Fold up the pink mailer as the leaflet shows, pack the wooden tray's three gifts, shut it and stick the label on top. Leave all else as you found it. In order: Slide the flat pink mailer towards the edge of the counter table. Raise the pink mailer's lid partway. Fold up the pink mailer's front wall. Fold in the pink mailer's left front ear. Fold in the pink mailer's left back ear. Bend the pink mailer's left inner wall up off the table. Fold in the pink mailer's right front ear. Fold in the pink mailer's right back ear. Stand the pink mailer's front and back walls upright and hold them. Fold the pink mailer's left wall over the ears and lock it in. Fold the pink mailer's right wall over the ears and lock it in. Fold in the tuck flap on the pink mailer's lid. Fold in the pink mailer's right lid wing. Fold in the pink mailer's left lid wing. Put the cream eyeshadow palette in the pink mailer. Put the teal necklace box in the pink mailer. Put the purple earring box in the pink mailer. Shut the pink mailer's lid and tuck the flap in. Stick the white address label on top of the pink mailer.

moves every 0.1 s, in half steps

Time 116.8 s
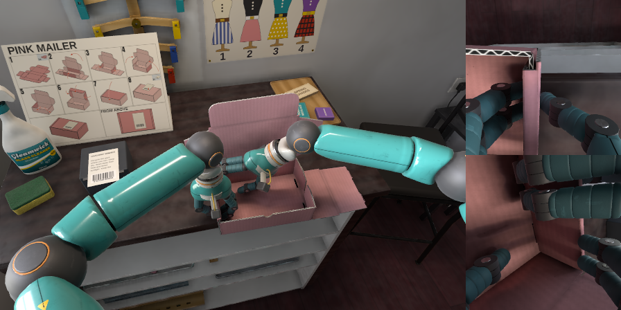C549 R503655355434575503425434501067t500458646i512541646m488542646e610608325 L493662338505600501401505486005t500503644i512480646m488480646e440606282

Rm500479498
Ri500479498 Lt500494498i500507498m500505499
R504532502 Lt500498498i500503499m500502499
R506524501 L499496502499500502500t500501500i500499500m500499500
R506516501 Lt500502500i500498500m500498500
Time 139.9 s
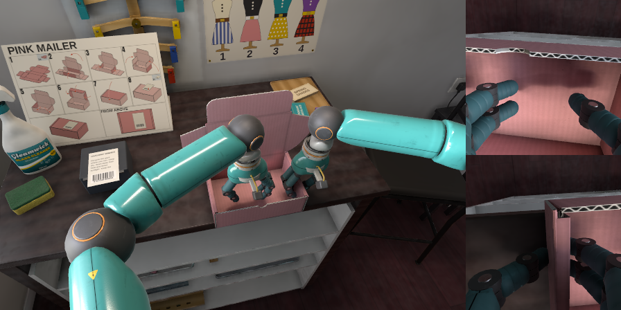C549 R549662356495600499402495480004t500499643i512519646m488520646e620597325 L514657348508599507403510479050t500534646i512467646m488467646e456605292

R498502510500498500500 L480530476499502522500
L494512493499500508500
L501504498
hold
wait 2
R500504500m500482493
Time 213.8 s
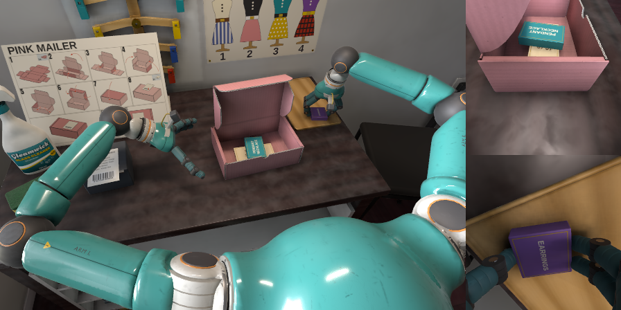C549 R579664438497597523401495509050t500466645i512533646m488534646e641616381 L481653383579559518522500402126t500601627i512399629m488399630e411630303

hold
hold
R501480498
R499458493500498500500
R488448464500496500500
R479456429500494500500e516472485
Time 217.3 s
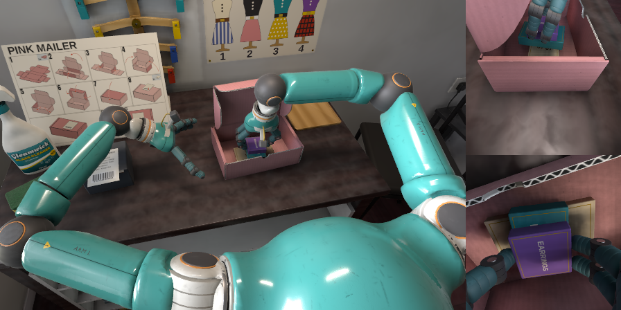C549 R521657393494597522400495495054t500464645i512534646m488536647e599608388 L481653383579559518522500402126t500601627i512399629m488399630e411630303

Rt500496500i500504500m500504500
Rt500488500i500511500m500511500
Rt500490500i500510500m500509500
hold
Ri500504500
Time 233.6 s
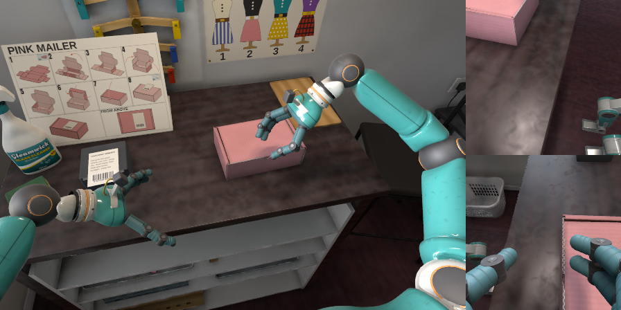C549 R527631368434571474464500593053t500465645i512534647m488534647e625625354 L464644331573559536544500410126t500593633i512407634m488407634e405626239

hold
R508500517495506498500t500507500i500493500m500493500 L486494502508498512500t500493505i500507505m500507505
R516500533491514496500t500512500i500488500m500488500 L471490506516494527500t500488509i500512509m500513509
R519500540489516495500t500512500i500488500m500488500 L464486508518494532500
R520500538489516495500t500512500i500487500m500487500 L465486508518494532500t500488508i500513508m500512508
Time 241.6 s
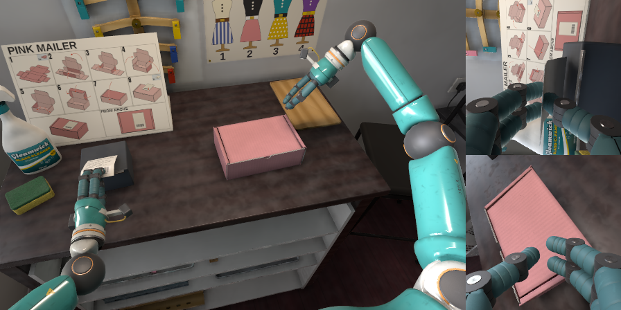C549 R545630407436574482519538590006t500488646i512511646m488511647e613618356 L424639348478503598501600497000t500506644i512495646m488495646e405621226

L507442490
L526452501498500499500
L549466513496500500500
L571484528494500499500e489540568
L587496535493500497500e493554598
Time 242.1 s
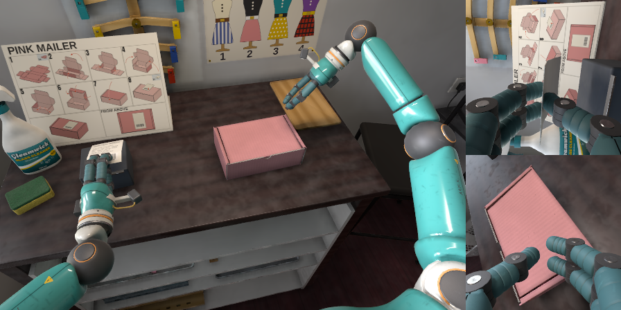C549 R545630407436574482519538590006t500488646i512511646m488511647e613618356 L434628350478506597501600494000t500506644i512495646m488495646e405621232

L595500538492500499500e505556619
L596500539492500499500e517552626
L596498539492500499500e530542628
L595498538492500499500e544528625
L594500540493500497500e554516619
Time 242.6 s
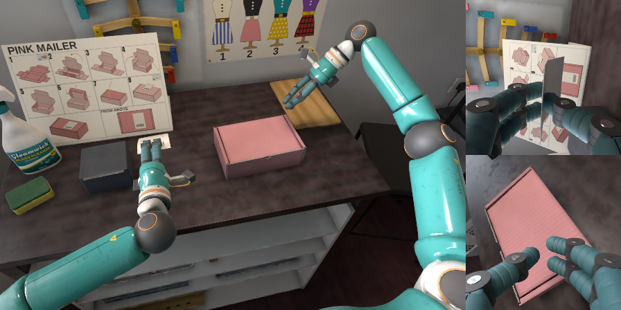C549 R545630407436574482519538590006t500488646i512511646m488511647e613618356 L460628361478514597503599486000t500506644i512495646m488495646e411634266

L594500540493500497500e562510611
L595498538492502499500e568506601
L595498538492502499500e574500593
L593500538493500497500e578494584
L593500538493500497500e583492575
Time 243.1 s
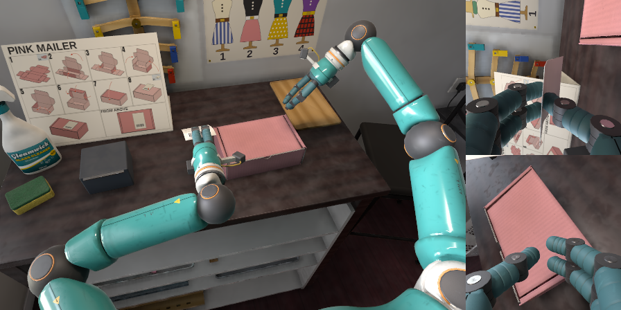C549 R545630407436574482519538590006t500488646i512511646m488511647e613618356 L487628372479522595506598479000t500506644i512495646m488495646e430634293

L595498538493500497500e588490568
L595500538492500499500e591490561
L595500538492502499500e592488553
L594500540493502497500e588486544
L594500540493500497500e593484538
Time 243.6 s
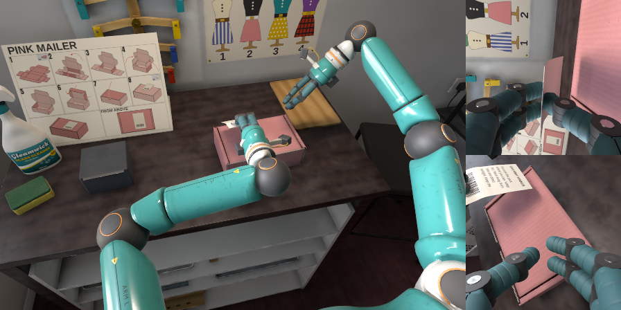C549 R545630407436574482519538590006t500488646i512511646m488511647e613618356 L513628383480530593508595471000t500506644i512495646m488495646e455631309

L589500536493500497500e588486529
L569512527490502498500e569494518
L541526516490502498500e544504509
L518518508
hold
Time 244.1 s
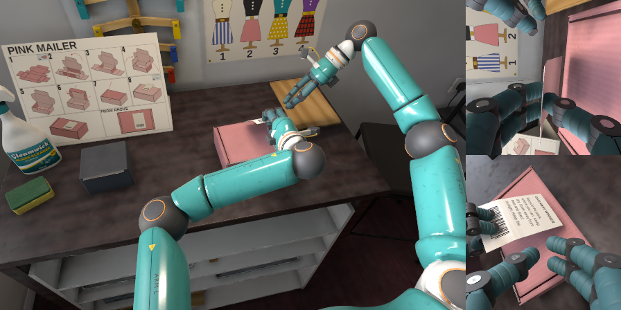C549 R545630407436574482519538590006t500488646i512511646m488511647e613617356 L529631389481537591510593464000t500506644i512495646m488495646e471630314

R500502500
hold
R498500499501500498500
R486504498504500486500 L500508500
R470506498508500473500 L500518500
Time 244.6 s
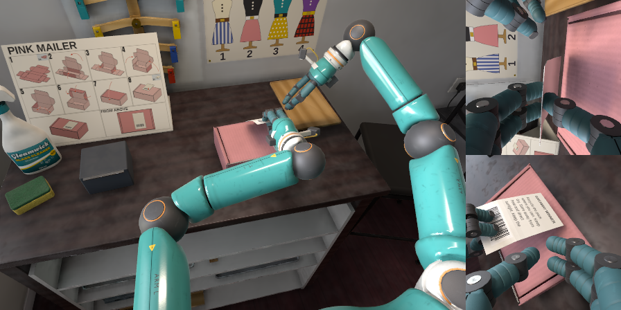C549 R544631407439577483521536591006t500488646i512511646m488511647e612617357 L529632389481537591510593464000t500506644i512495646m488495646e471631314

R461508498509500467500 L499522497
R461508498509500465500 L500520496
R462508496511500466500 L501518494498500499500
R465510495510500467500 L501518492
R463514494509500467500 L502518490496500498500
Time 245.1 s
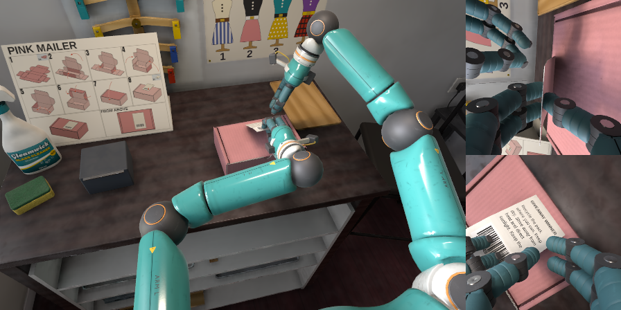C549 R534634406466594491529520593006t500488646i512511647m488511647e596610357 L529638388481538591510593464000t500506644i512495646m488495646e471634313

R463518494509500465500 L504518491492500499500
R464522492510500467500 L502516490488500497500
R467526491510500469500 L502516490485500495500
R474530490508500473500 L502512495486500496500
R482534492506500481500 L502508496490500498500
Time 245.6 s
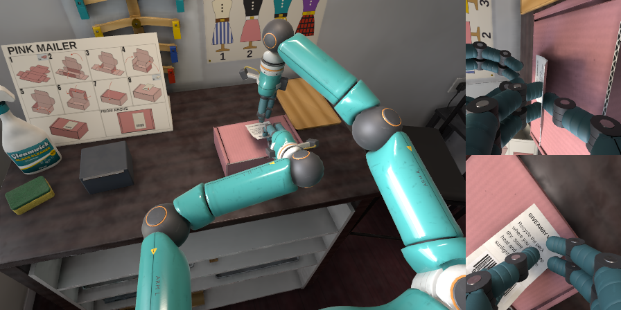C549 R526641404496600499533503594006t500488646i512511647m488511647e578607355 L529642386483548586513588454000t500506644i512495646m488495646e472636313

R491536496 L501504498
R497536497501500498500 L502502501498500499500
R501532498
R500526500
R500522500
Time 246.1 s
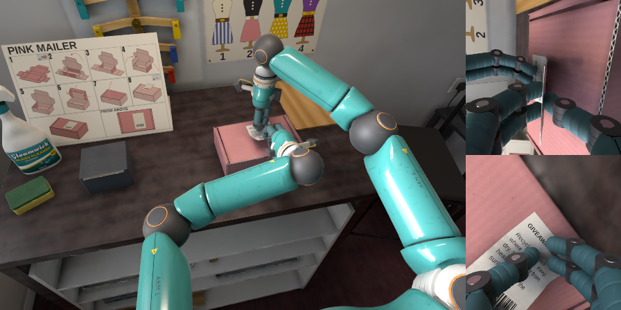C549 R525647403500600501533499594006t500488645i512511646m488511647e579611356 L530643385483550585514587452000t500506644i512494646m488495646e472636314

L500500500
R501522503
Ri500500501
Lt500483491i500514493m500514493
Lt500494497i500505498m500505498
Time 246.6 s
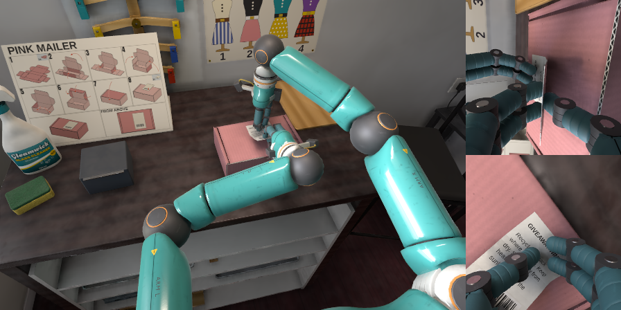C549 R525647403499600501533499594006t500488645i512511646m488511646e579611356 L530643385483550585513587452000t500506644i512494646m488495646e472636313

R501524503 Lt500501500i500499500m500499500
R499526502m500499500 Lt500502500i500498500m500498500
L500500500t500503500i500497500m500497500
R501528503 L501502498t500504500i500496500m500496500
L502502496498500499500t500510500i500490500m500490500
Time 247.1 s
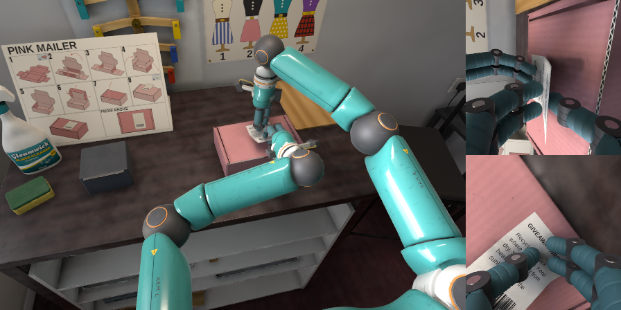C549 R525647403499600501533499594006t500488645i512511646m488511646e580611356 L530643385483550585513587452004t500512645i512491646m488491646e472636313

L501502492496500498500t500511499e499492502
R499530502i500500502e501506503 L503500488496500500500t500510499
L505498485496500500500i500496501m500496501
Rm500500501 L507498479495500498500
Ri500502502 L512498474493502497500
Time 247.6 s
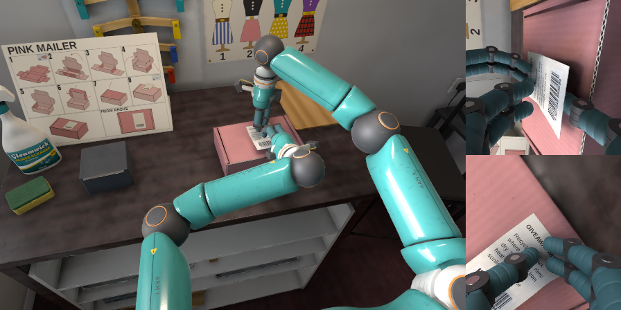C549 R525647402499600501533500594004t500487645i512508646m488509646e580610356 L529644383482553583515585449024t500524646i512482647m488482647e472636314

Ri500504502 L515498472492502499500t500499499
Rm500503501 L518500466488502497500
R501528507i500507503 L519498463486502496500t500498499
Rm500505502 L516498470490502498500
Rt500500502i500508503m500505502 Lt500498499
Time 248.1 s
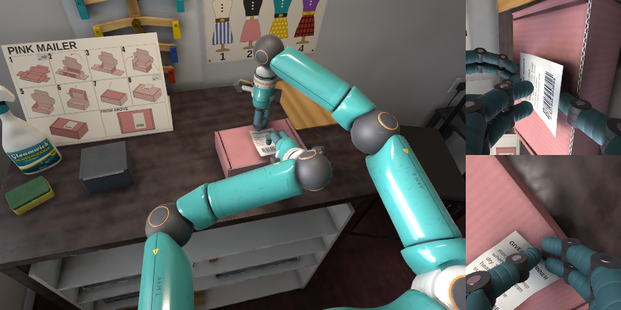C549 R524648402499600500533500594000t500490644i512506645m488508646e580610356 L532644376484559579516581443022t500521645i512482647m488482647e473636314

Ri500509503m500505502
Rt500496503i500510503m500506502 L499500502498500499500
Rt500494503i500511503
Rt500493503i500511503m500506502
Ri500511504m500506503 Lt500499500
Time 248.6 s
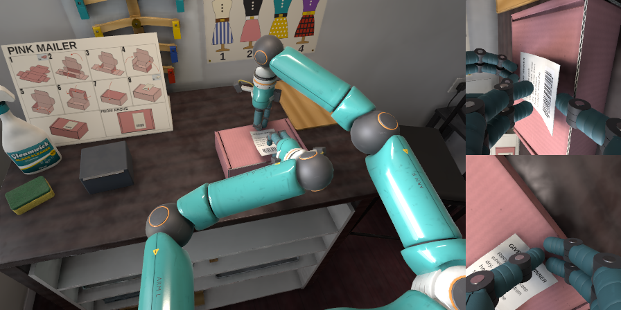C549 R524648402499600501533500594000t500492644i512509645m488509646e580610356 L532644375484560579516580442020t500520645i512482647m488482647e473636314

Rt500491504i500511504m500507503
R502524505t500490504i500511504 Lt500499501
R502510505t500489504i500512504
R504494502t500488504m500508503
R505486489i500511504
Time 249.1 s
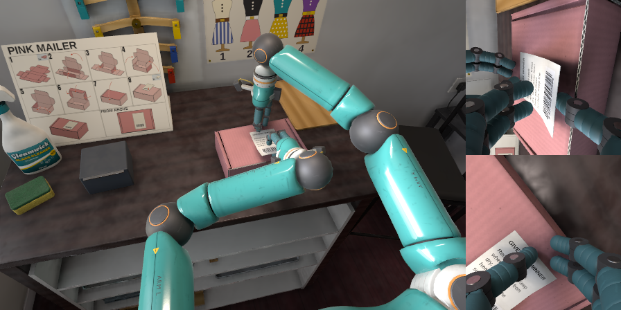C549 R525646402500600500533500594016t500483647i512517649m488515648e579610356 L532644376484560579516580442019t500519646i512482647m488482647e473636314

R506482476t500495501i500506502m500501500
R509488467t500504499i500495499m500496499
R512502464t500506498i500491497m500495498e542496504
R509518475t500506498i500491497e531494503
R502526490e517500501
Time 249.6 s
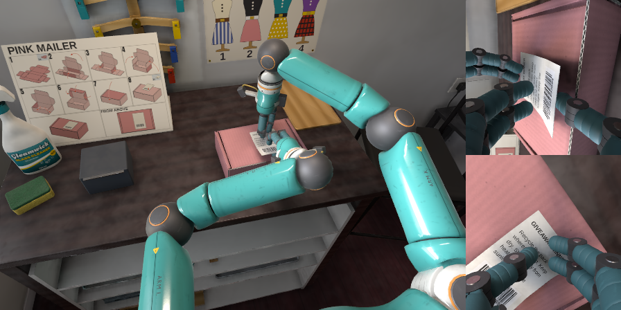C549 R527647395500600501533499594009t500486646i512513647m488512647e588609357 L532644376484560579516580442019t500519646i512482647m488482647e473635314

R499528497t500502499e507510503
R500530500m500499500
R502530501i500499500
hold
Rt500502500i500499500m500499500
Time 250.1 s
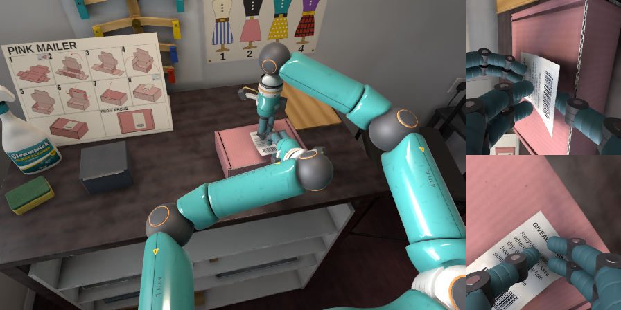C549 R527647394499600501533499594007t500488645i512512646m488511646e589609357 L532644375484560579516580442019t500519646i512482647m488482647e473636314

Rt500505498i500497499m500496499
Rt500507497i500495498m500495498
Ri500496499
Rt500506498i500496499m500496499
Rt500504499i500497500m500497500 L502500496498500499500
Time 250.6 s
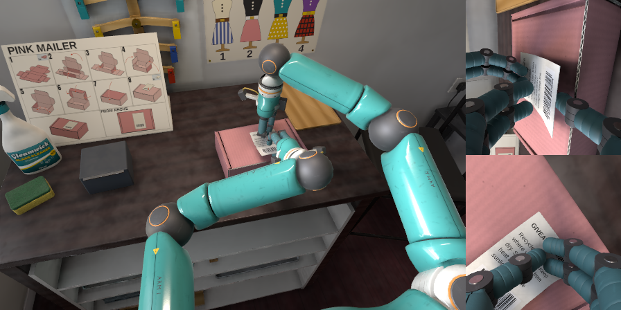C549 R527648395499600501533499594000t500495642i512507643m488507644e590609357 L532644376484560579516580442019t500519646i512482647m488482647e473636314

L503500488
Rt500501500 L505500485
L506500483499500497500
Rt500499501i500501501m500500501 L505500478e500492500
Rt500498501m500501501 L505502478e497484501
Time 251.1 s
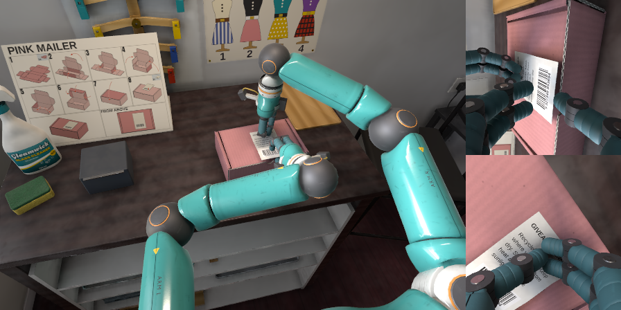C549 R527648395499600501533499594000t500496642i512506643m488506644e590609357 L534644370485561578517579442019t500519646i512482647m488482647e474635314

Ri500502502 L503500488
Rt500497502m500502502
hold
L499502502
hold
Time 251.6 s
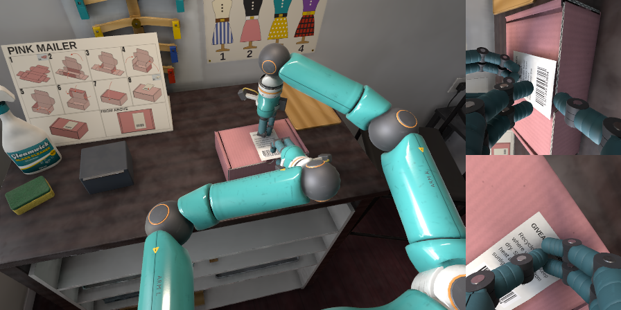C549 R527648395499600501533499594000t500496642i512506643m488506644e590609357 L534644369485561578517579442019t500519646i512482647m488482647e473634314

hold
Rt500496502i500503502
L500504504
Rm500503502
hold
hold
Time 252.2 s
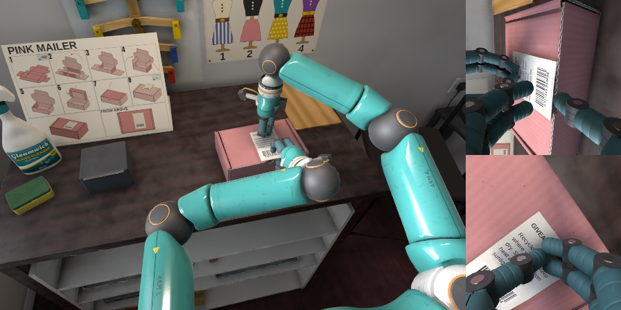C549 R527648395499600501533499594000t500495642i512506643m488506644e589609357 L534644369485561578517579442019t500519646i512482647m488482647e473634314

R499506497 L485492489501502498500t500508500i500492500m500492500e477486496
R501488494t500495502 L469482477502506496500t500516500i500484500m500484500e451472491
R505480485 L462478472502508496500t500519500i500481500m500481500e438466487
R506478476t500496502i500503502m500503501 L466478469502508496500e443468485
R509492471 L466478469501508494500e443466481
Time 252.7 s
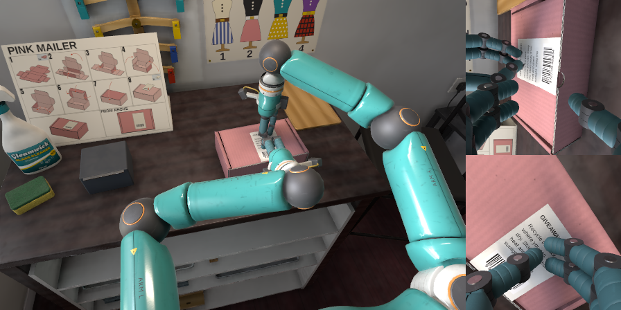C549 R528645391500600500533500594002t500491644i512509645m488509646e591608357 L527640363491560580516580442053t500536646i512465647m488466647e462628312

R510506469m500502501 L465478471501508494500e440468477
R505522480 L462480472500508496500e443482476
R501528492t500499500 L464480473502508496500e449496477
R502520496 L465482475502506496500e455498478
R502510496498498499500 L468480479500506496500
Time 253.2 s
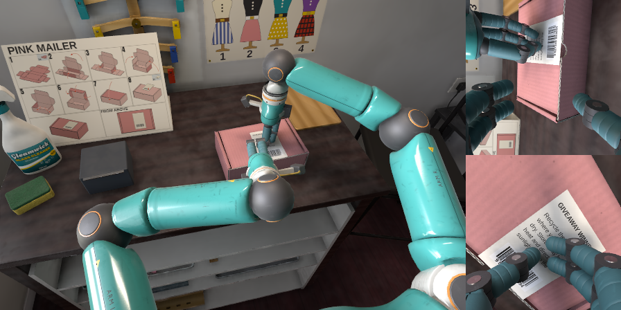C549 R529648387499600501533499594005t500489645i512511646m488511646e595609357 L518634355500558581516580442059t500539646i512463647m488463647e447623305

R503496493 L468482483
R505482485 L468482488501502498500
R508478473e516480494 L469482490
R510486463e523476493 L470484493
R510504469e524490496 L472484494
